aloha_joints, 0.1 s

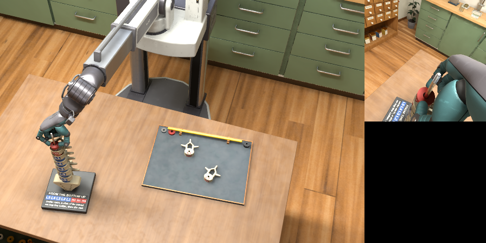R joints -1 105 245 -29 -80 87, 855 -59 301, 34 15 -93, 19 -98 -8, 8, tips 18 28 104, 17 68 105, 7 32 73, -8 29 66, -17 31 58. Torso joints 629. Base. Camera 1570 564 1615, -58 -15 -80, -29 96 3
[-0.024, 1.824, 0.245, -0.508, -1.401, 1.520, 0.08, 0.018, 0.028, 0.104, 0.017, 0.068, 0.105, 0.007, 0.032, 0.073, -0.008, 0.029, 0.066, -0.017, 0.031, 0.058, 0.629, 0.000, 0.000, 0.000]

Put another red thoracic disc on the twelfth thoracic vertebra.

[-0.023, 1.813, 0.243, -0.509, -1.393, 1.525, 0.00, 0.017, 0.030, 0.102, 0.018, 0.064, 0.104, 0.007, 0.032, 0.073, -0.009, 0.029, 0.064, -0.016, 0.031, 0.060, 0.630, 0.000, 0.000, 0.000]
